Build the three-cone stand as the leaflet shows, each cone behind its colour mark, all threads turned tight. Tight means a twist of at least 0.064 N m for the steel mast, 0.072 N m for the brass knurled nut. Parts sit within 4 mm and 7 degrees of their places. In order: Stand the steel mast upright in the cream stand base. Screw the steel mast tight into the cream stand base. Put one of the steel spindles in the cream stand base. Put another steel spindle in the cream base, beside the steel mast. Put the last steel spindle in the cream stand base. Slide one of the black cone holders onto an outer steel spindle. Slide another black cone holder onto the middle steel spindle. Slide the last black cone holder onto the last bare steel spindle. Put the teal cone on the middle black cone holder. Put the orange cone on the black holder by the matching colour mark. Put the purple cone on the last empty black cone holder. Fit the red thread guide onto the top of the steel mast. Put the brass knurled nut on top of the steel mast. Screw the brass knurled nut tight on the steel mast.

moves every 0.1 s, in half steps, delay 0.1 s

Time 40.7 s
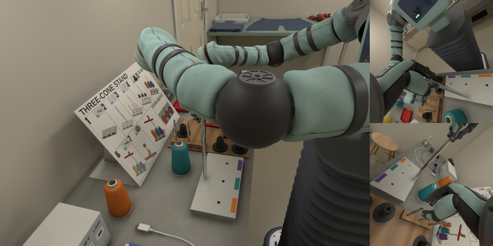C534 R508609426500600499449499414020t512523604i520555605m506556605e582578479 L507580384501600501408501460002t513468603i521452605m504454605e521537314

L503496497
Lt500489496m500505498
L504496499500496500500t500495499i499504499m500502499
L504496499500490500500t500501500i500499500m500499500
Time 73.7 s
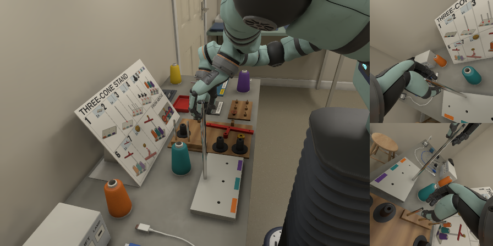C534 R508609426499600499449499414020t512523604i520555605m506556605e582578479 L508580384500600501589500545017t513475604i521446606m505446605e526505327

hold
hold
hold
L502498501
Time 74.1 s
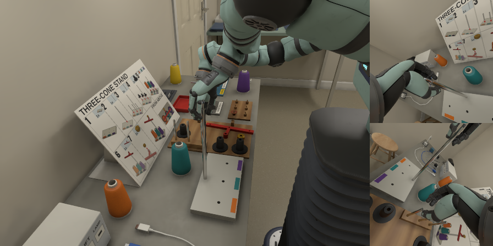C534 R508609425500600499449499414020t512523604i520555605m506556605e582578479 L508580384500600500589500545017t513475604i521446606m505446605e526505327

hold
hold
Li499502500m500501500
Lt500496501i499506500m500506500
Li500506500
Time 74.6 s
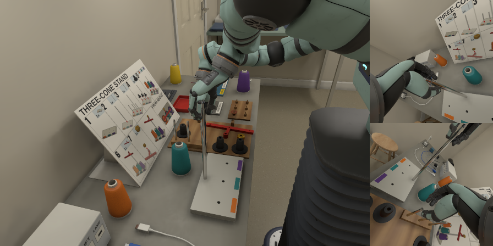C534 R508609426499600499449499414020t512523604i520555605m506556605e582578479 L508580384500600500589500545016t513475604i520446606m505446605e526505327

Lt500496500i500506499m500506499
Li500502499m500501499
Lt501493498i499504499m500503499
Lt501486495i498507498m499506497
Lt502479491i498511496m499510495
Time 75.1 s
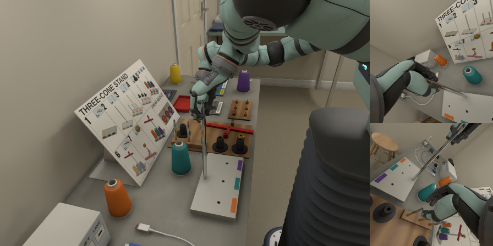C534 R508609426500600499449499414020t512523604i520555605m506556605e582578479 L508581384500600500589500545007t513471604i520452605m505451605e526505327

hold
L501496498500528500500i498511495m500510495
L503496497500570500500
L503496497500596500500
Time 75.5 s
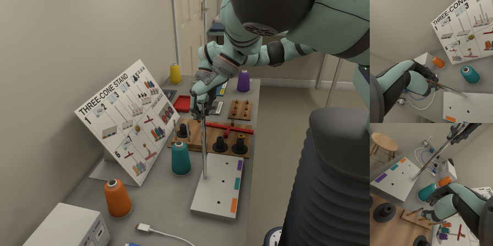C534 R508609426499600499449499414020t512523604i520555605m506556605e582578479 L508581384500600500595500530003t513469604i520454605m505452605e526506325

L501498498502604499500
L501496498502606499500
L504496499500608500500e519538404
L502496499500606500500
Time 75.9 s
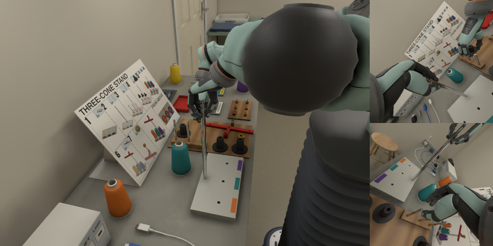C534 R508609425500600500449499414020t512523604i520555605m506556605e582578479 L508581384500600499589499454003t516468604i521453605m505454604e526518303

L502496499502604499500t497482493i497512495m499508496
L504496501502602499500
L502496501502600499500t493484493i497514494m500505497
L501496502501600498500t491487494
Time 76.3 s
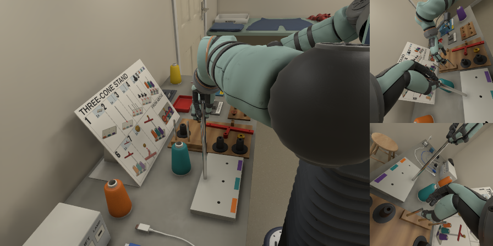C534 R508609425500600499449499414020t512523604i520555605m506556605e582578479 L508581383500600499530499405000t520465603i521452605m504457603e529523291

L501494502501604498500t490489495i497513495m500503498
L503494503502608499500t488491496i496512495m500501499
L505494503502608499500t494491496i496509497m500501499
L505492503500606500500t493493497i497508497
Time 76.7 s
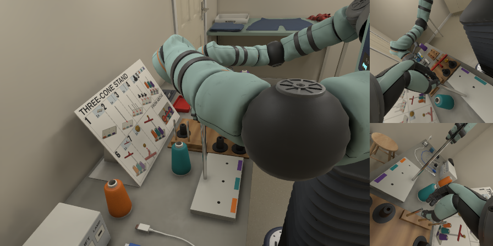C534 R508609425500600500449499414020t512523604i520555605m506556605e582578479 L507581383500600500454500411000t521462602i522453605m504460602e526532297

L505492503501608502500t493495498i497508497m501498500
L505492503501588502500m501498501
L506492500499544502500t491498500
L506492498499512502500t491500500i498509497
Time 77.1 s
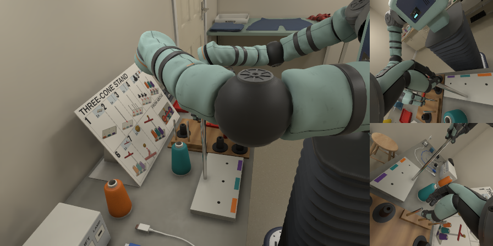C534 R508609426500600499449499414020t512523604i520555605m506556605e582578479 L507581384501600501408501460000t523459601i520451606m504463600e521536313

Lt491500500m501494503
Lt490502501i499507498
R504506499 Lt490504502i499506499m501492504
R504524499502500499500
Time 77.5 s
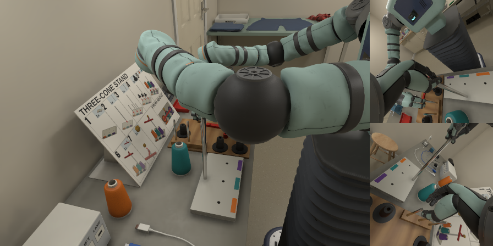C534 R508609426500600499449499414020t512523604i520555605m506556605e582578479 L507581384501600501407501462000t523460601i521451606m505463600e521536315

R501540498 Lt490505502
R501548498 Lt490505502i498505498m501492504
R504550499 Lt490505502m501491504
R504546499 Lt490505501i499504498
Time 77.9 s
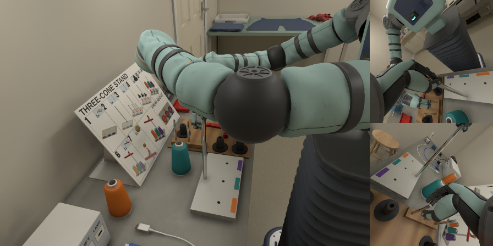C534 R508619425500600500449500414020t512523604i520555605m506556605e583581477 L507581384501600501407501462000t522465603i521451607m505463601e521536315

R504540499 Lt494501500
R504534499
R504526499 Lt500497499m500496502
L503496497t502492498i498505499m500498501
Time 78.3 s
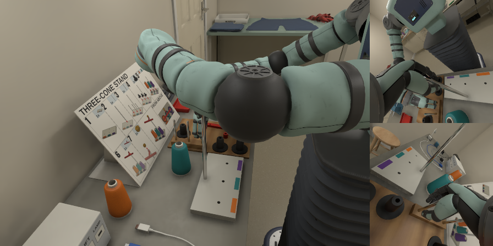C534 R508628426500600500449500414020t512523604i520555605m506556605e585585474 L507581384501600501407501462002t514470605i521451606m505459603e521536315

Lt503491498
R502496499 Lt503491497i498506498m500499500
Lt502493498
Rt500505500i500496500m500496500 Lt501497499i499503499
Lt499500500i500501500m500500501
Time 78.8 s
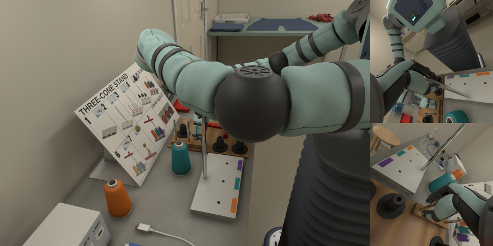C534 R508629425500600500449500414019t512523604i520555605m506555605e585586474 L507581384501600501407501462001t515468604i521451606m505459602e521536315

Rt500505500i500496500m500496500 Lt500501500i500499500m500499500
Rt500505500i500495500m500495500 Lt500502500i500498500m500498500
Rt500504500 Lt500502500i500497500m500496500
Rt500504500i500495500m500495500 Lt500503500i500497500m500495501
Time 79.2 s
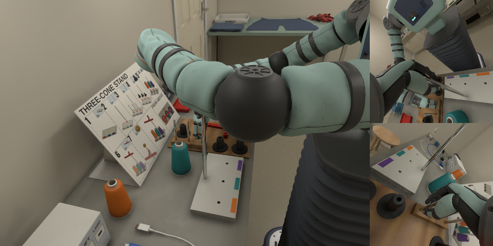C534 R508629426500600500449500414008t513529605i520550605m506550605e585586474 L507581384501600501407501462004t515471605i521449606m504459602e521536315

Rt500505500i500495500m500495500 Lt499507500i499493499m500487502
Ri500495500m500495500 Lt499512500i499490499m501478503
Rt500501500i500498500m500499500 Lt499510500m501478502
Rt500504498i500499499m499499499 L501498498498500501500t499506500i500495500m501489501
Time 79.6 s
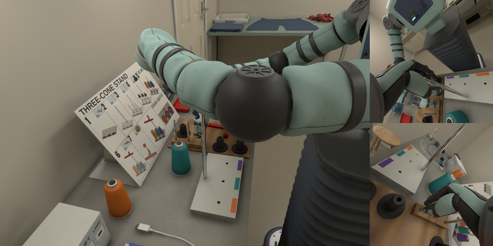C534 R508629425500600500449500414002t513532605i520545606m506546606e585586474 L507580384500600501407501462024t514479605i520441606m505443605e521536315

L502498499m500499500
hold
R502488499 L502496499500480500500m500503500
R504468499 L504494499500438500500
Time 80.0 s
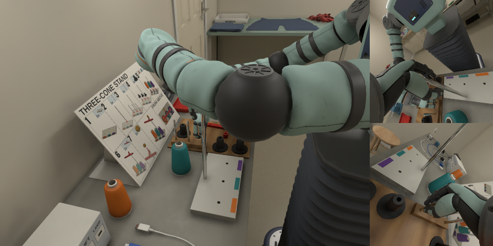C534 R508629425500600500449500414001t513533604i520546605m505546605e585586474 L507581384500600500408500460032t513483605i520438606m505437605e521536315

R505460494 L504496499500406500500
R509466487 L503496497500396500500e523486416
R515474474 L503484497501414502500
R527478458e500508492 L502458499502456501500
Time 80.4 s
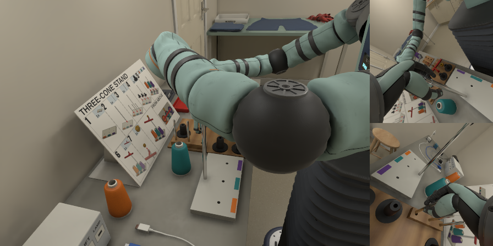C534 R509622423500600500449500414001t513533604i520546605m505547605e584584476 L507580384500600499452499412032t513483605i520438606m505438605e524534301

R534480440 L502438501502486499500
R539482423 L502436501499494498500
R542484412 L503444489500488500500
R542486406 L507456467500474500500
